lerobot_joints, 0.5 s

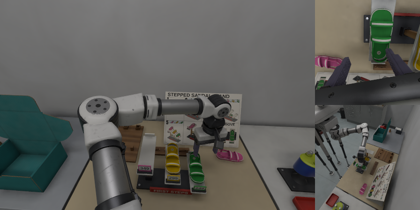R joints -32 105 93 110 76 82 91, 667 -189 171, -1 0 -100, -21 98 0, 76. Torso joints 662. Base. Camera 259 1 673, 83 1 -56, 2 -100 0
{"j1.pos": -31.5, "j2.pos": 105.0, "j3.pos": 92.7, "j4.pos": 109.8, "j5.pos": 76.3, "j6.pos": 82.5, "j7.pos": 91.2, "grip.pos": 69, "t1.pos": 661.8, "forward.pos": 0.0, "left.pos": 0.0, "turn_left.pos": 0.0}

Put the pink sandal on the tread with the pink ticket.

{"j1.pos": -19.9, "j2.pos": 104.1, "j3.pos": 97.0, "j4.pos": 97.5, "j5.pos": 76.1, "j6.pos": 81.5, "j7.pos": 71.7, "grip.pos": 69, "t1.pos": 661.8, "forward.pos": 0.0, "left.pos": 0.0, "turn_left.pos": 0.0}
